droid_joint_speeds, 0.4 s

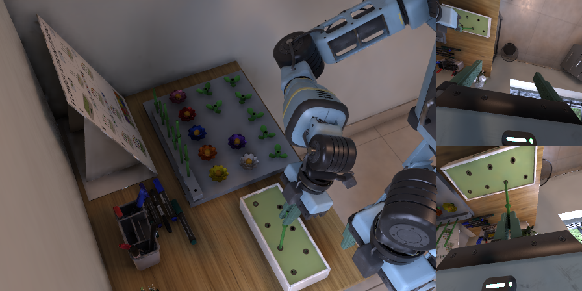R joints 71 17 -71 100 44 -97 72, 476 -35 209, 34 0 -94, 0 100 1, 6. L joints 119 35 -90 83 -75 103 -130, 500 208 466, 0 0 -100, 0 100 0, 110. Torso joints 508. Base. Camera 812 362 1178, -24 -53 -81, -91 41 -1

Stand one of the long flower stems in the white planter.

[0.00, 0.00, 0.00, 0.00, 0.00, 0.00, 0.00, 0.76, 0.00, 0.00, 0.00, 0.00, 0.00, 0.00, 0.00, 0.00, 0.000, 0.000, 0.000, 0.000]
